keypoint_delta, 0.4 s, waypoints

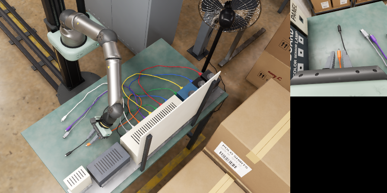R -175 1384 551, -55 74 -38, -56 1 83, 21. Camera 2336, 6 86 51, 100 -7 0

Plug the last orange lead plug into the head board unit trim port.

R495531499503501498502500497
